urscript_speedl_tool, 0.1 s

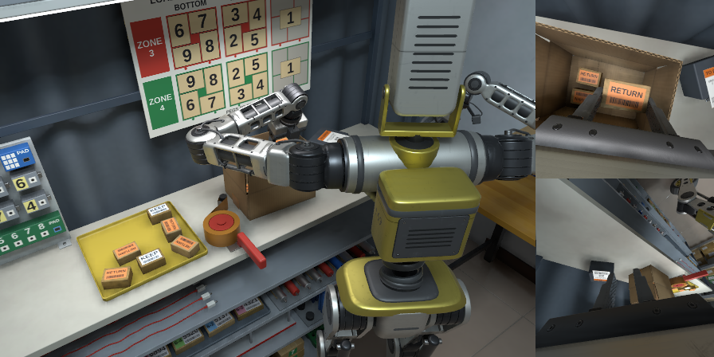R 454 678 1170, -56 81 16, -13 11 -99, 30. L 24 719 1169, -16 94 30, 88 0 47, 71. Base. Camera 890, -2 59 81, 100 3 0

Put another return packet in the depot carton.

speedl(in_tool([0.000, 0.000, 0.000, 0.00, 0.00, 0.00]), a=5) # right
rq_move(186) # right
speedl(in_tool([-0.048, 0.001, 0.243, 0.00, 0.00, 0.00]), a=5) # left
rq_move(96) # left
set_base([0.000, 0.000, 0.00])
